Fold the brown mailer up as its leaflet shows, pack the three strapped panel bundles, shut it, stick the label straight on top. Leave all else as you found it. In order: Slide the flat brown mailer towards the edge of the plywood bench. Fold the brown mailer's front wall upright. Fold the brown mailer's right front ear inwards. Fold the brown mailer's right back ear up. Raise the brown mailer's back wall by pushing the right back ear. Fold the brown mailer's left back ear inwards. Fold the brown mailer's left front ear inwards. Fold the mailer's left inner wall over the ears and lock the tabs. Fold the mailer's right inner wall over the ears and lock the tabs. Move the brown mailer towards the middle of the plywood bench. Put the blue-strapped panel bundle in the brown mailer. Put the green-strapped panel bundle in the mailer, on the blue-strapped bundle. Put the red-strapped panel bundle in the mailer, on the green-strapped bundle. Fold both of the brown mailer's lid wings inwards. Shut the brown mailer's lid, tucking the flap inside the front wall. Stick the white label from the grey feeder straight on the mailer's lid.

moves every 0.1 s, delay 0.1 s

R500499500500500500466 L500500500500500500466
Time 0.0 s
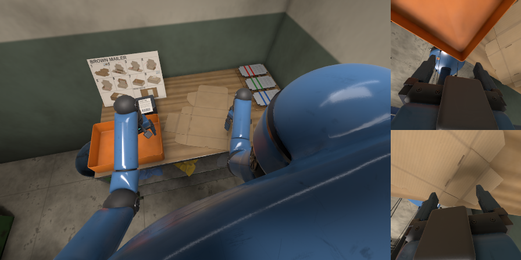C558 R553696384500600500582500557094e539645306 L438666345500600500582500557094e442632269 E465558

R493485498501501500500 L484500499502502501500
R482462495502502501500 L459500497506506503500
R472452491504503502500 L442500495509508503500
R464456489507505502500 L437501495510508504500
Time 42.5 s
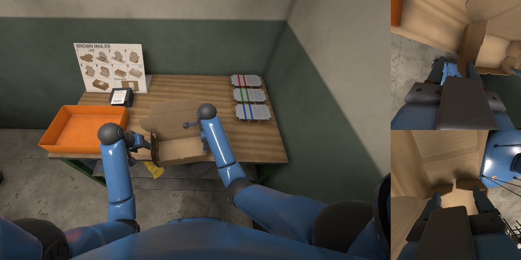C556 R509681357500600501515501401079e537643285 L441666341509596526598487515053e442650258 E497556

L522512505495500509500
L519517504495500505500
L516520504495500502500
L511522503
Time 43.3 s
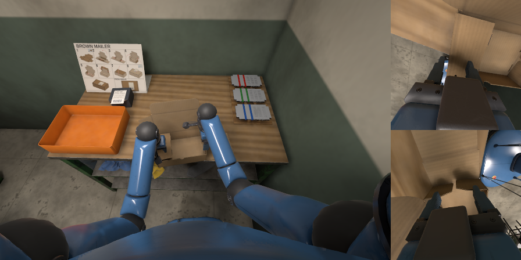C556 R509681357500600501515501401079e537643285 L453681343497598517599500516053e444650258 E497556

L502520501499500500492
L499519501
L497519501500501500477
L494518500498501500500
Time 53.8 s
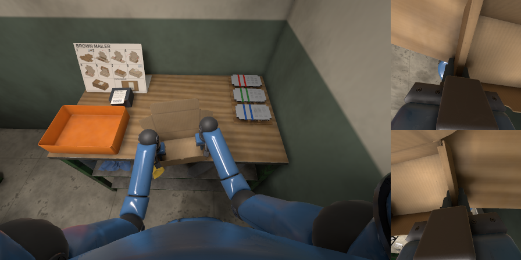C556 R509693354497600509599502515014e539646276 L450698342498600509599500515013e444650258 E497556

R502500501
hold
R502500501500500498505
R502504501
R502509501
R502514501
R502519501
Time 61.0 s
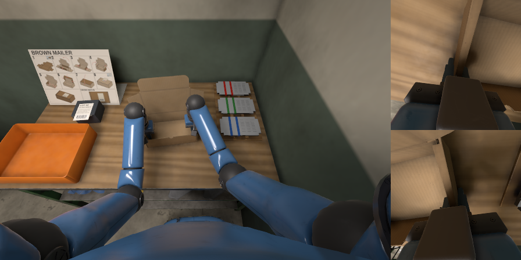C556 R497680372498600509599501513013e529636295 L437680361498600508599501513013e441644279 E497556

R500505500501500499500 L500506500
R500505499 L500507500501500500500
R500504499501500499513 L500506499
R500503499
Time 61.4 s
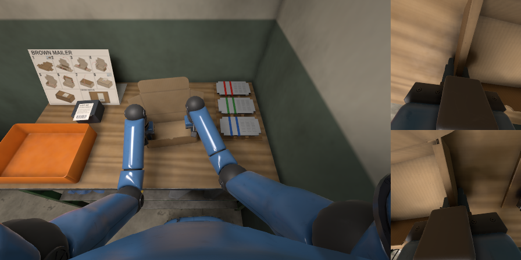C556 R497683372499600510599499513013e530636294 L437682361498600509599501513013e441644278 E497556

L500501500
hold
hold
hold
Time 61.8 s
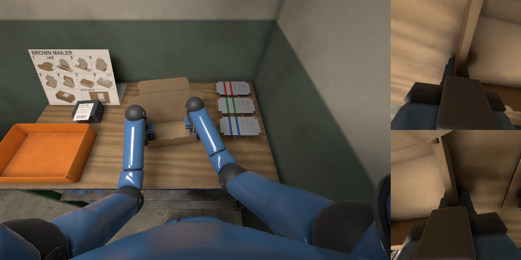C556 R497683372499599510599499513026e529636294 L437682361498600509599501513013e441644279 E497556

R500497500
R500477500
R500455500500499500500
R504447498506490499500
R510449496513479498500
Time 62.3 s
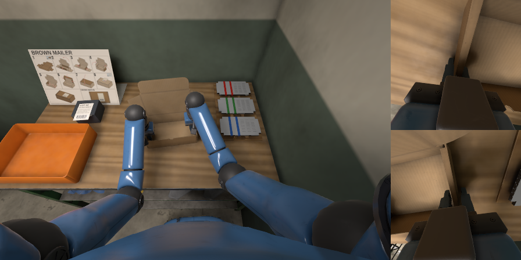C556 R497669372499599512599499516026e529635295 L437682361498600509599501513013e441644278 E497556

R516460494515475494500
R521470494514474490500 L500501499500500500511
R527479493514472485500
R533485491514471482530
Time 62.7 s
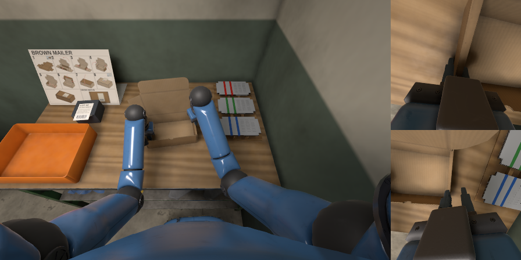C556 R504653370501594533585482550026e533641287 L437682361498600509599501513013e441644278 E497556

R539491490514471481500
R543495489515471481500 L500499499
R546501489515471481500 L501492494
R548506489516470480500 L502483488
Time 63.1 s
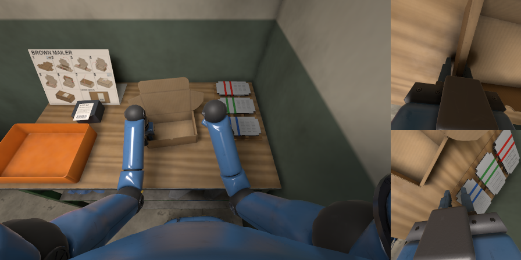C556 R522650365507583555547449572036e543648269 L437682360498600509599501513024e441645278 E497556

R547511489518472481500 L502479485501500500500
R546515489519478483500 L501481486501500500476
R542522491521489488500 L501489491
R538528492522499494500
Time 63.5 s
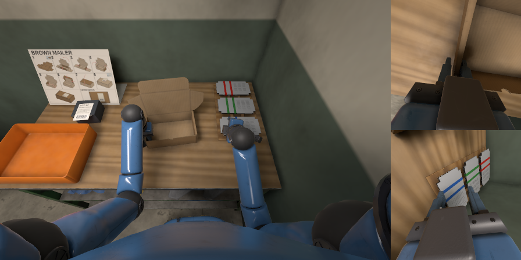C556 R542655361503564577503423564056e551651240 L438674355498599510599501513024e441646275 E497556

R533527493520503497500
R526523494516503498500
R516515496510502499500
hold
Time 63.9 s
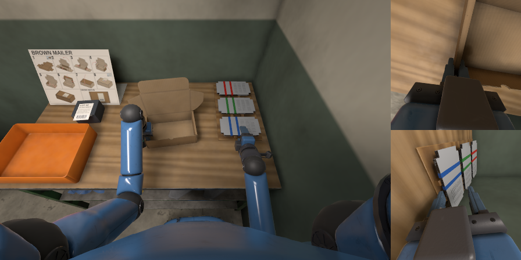C556 R555666357507542590500409542056e550648224 L438674354498599510599501513013e441646275 E497556

hold
hold
hold
R501509506 L500500500
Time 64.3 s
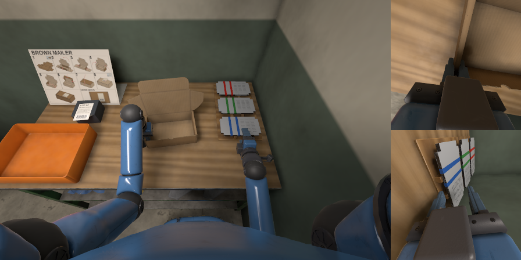C556 R556666357508540591501409540056e550648224 L438674354498599510599501513013e441646275 E497556

R502516512
R501514516
R500509519
R500505521
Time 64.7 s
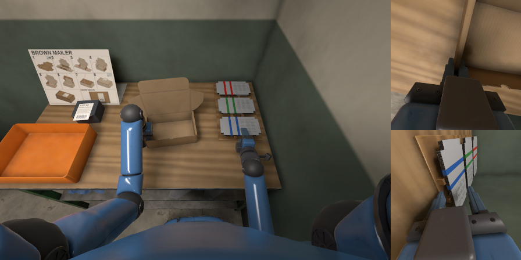C556 R556672363508540591501409540056e550649230 L438674354498599510599500513013e441646275 E497556

R500501520500500500460
R500496513500500500460
R501491504500500500460
R501488500
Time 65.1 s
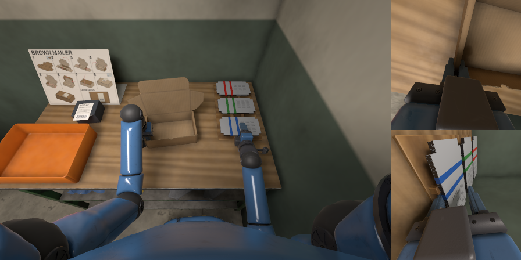C556 R556672370508541591501409541052e550650236 L438674354498599510599500513013e441646274 E497556

R501487500500500500460
R501488501500500500469
R500489501
R500496499
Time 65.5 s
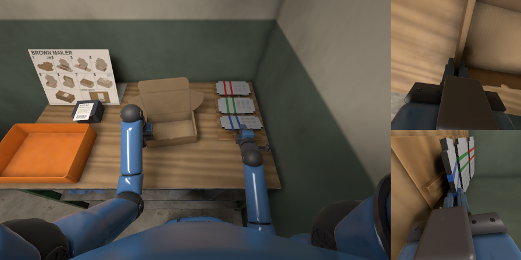C556 R556666370508540592500408540010e550650237 L438674354498599510599500513013e441646275 E497556

hold
hold
R500485496499499500500
R498471494497498500500
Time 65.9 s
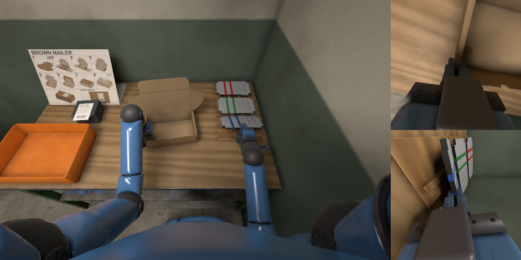C556 R556666370507541591500409541010e550650236 L438674354498599510599500513013e441646274 E497556

R490463500496495500500
R481462505494491500500
R473465507493491500500
R467470506494494499500
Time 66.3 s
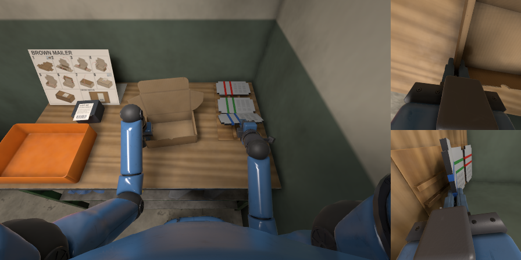C556 R551652370499551586496414551010e550651246 L438674354498599510599500513013e441646275 E497556

R457476504494497499500
R448480501493499499500
R442485499493499499500
R439488498493499500500
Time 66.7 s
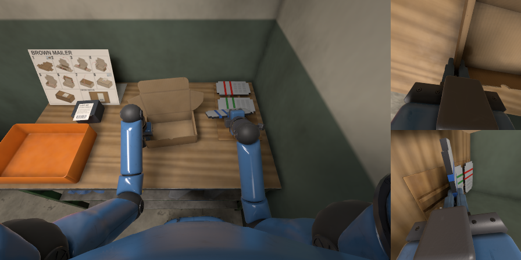C556 R531643371497561579492421561010e546650261 L438674354498599510599501513013e441646274 E497556

R438491496494499500500
R438493496495499500500
R440494497495500500500
R441492498494500500500
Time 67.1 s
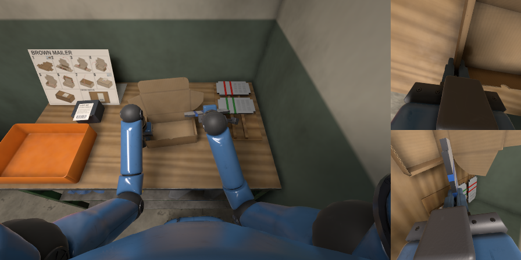C556 R504641370498570572491429569010e535646273 L438674354498599510599500513013e441646274 E497556

R442489500493499499500
R444488503493499499500
R454493504493500500500
R464501503494499500500
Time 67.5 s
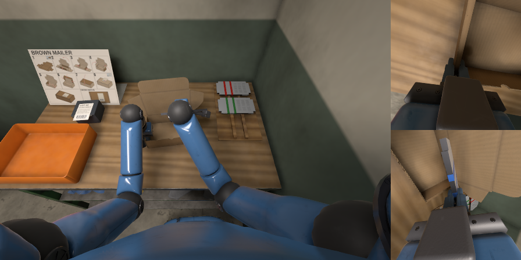C556 R480637371499578563490438578010e520638285 L438674354498599510599500513013e441646274 E497556

R471510503497499500500 L500500499500500500500
R476516504
R485523504
R494528504
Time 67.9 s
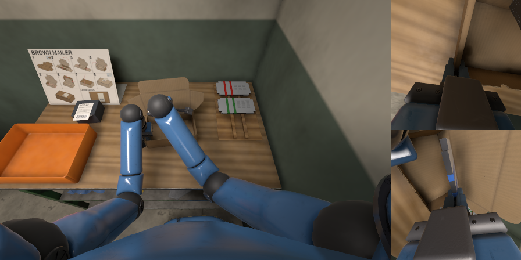C556 R467643373499581558490442581010e515635286 L438674354498599510599500513013e441646274 E497556

R500532503
R501534502
R501529501
R502520500
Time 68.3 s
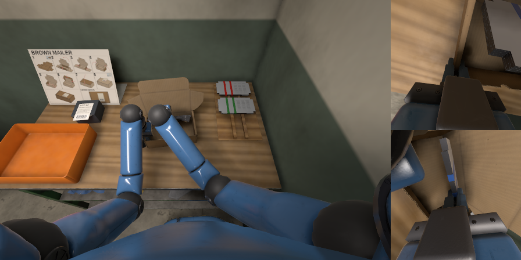C556 R466658374499581558490442581010e518637284 L438674354498599510599500513013e441646274 E497556

R502509499
R501502499
hold
hold
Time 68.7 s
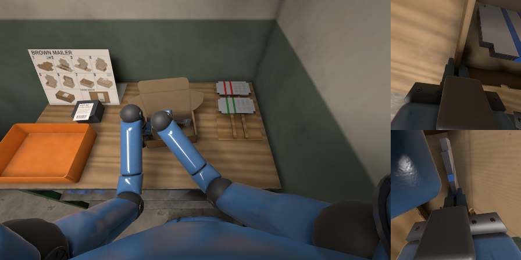C556 R466662374499581559490441580010e519638283 L438674354498599510599500513013e441646274 E497556

R500501500500500500540
R500501500500500500540
R501500500500500501540
R501500500500500501540
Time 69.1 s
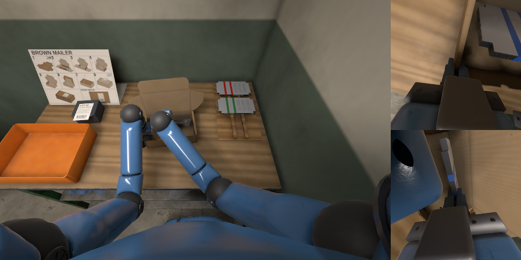C556 R467662374499581559490441580016e519638283 L438674354498599510599500513013e441646275 E497556

R500500500500500501540
R500500500500500500540
R500499500500500500531
R500499500
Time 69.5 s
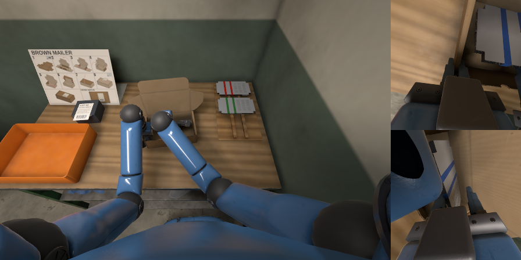C556 R467663374499581559490441580062e519638283 L438674354498599510599500513013e441646274 E497556

hold
hold
R500505500496499501500
R500516499490498502500
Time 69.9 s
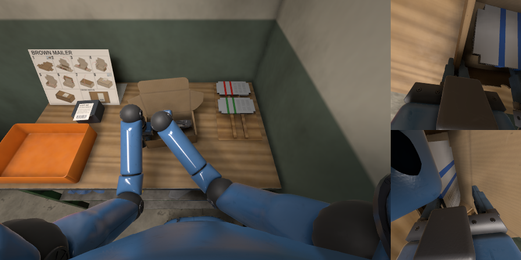C556 R466664374498582557490443582076e519638284 L438674354498599510599500513013e441646274 E497556

R500523498485498502500
R500525496482499501500
R501524495483499500500
R501522496485500499500
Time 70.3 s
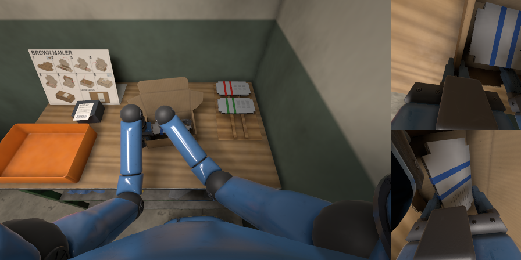C556 R467674372496593535488464593076e518634290 L438674354498599510599500514013e441646274 E497556

R501518495485500498500
R501513493485500498500
R501495491489500499500
R501466492
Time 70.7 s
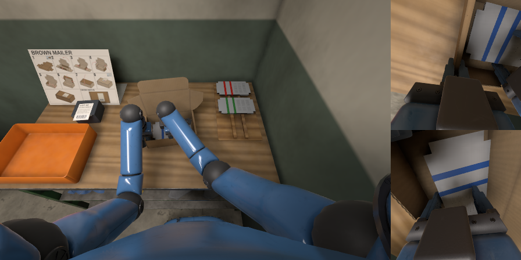C556 R467679369498599516488484598076e515629296 L438674354498599510599500514013e441646274 E497556

R506450493506500501500
R512449496517500502500
R518456498523500503500
R523461500522500503500
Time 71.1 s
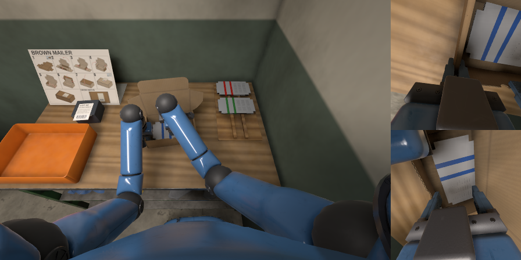C556 R472658368495593536488464592076e519636289 L438674355498599510599500514013e441646275 E497556

R528469502518501502500
R535478505514501501500
R544487506512500501481
R554495508512500501500
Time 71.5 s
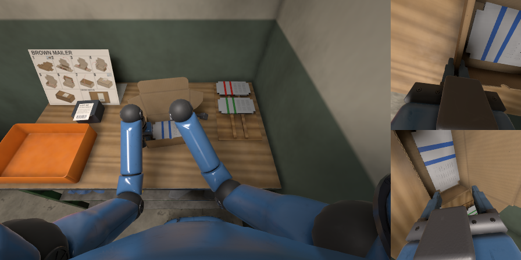C556 R487647369492582556490443582076e529642281 L438674354498599510599500514013e441646274 E497556

R560501509512500501500
R562506511513500501500
R561509514513501501500
R560512517513503501500
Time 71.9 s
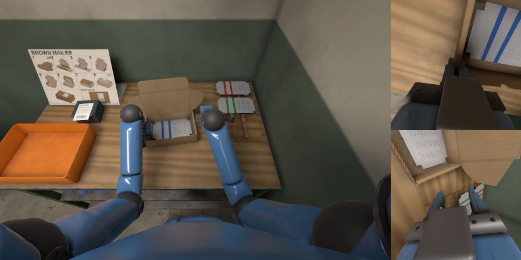C556 R513650374491570570491429570057e543649268 L438674354498599510599500514013e441646274 E497556

R559515520514505500500
R556519523514507499500
R553522525514509499500
R552525527514509499500
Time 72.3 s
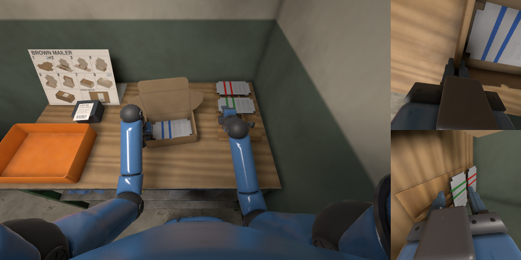C556 R538658384498555584497416554057e549650260 L438674354498599510599500514013e441646274 E497556

R548525526513508499500
R538520521510507499500
R525513514507505499500
R512506506
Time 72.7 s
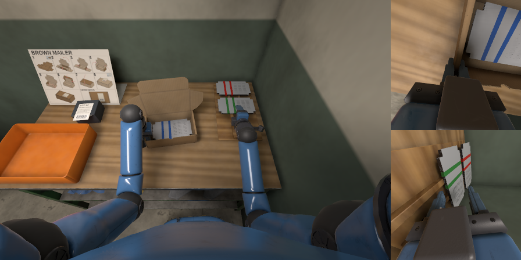C556 R555666393507541591501409541057e550650260 L438674354498599510599500514013e441646274 E497556

hold
R499500500
hold
hold
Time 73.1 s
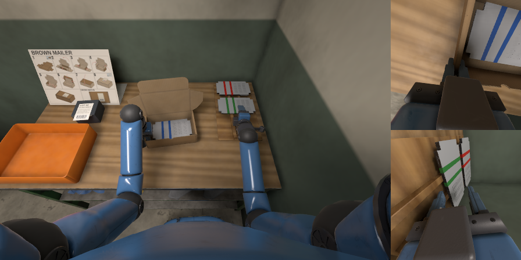C556 R556667394508541591501409541057e550650260 L438674354498599510599500514013e441646274 E497556

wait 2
R499499500
hold
R500499499
hold
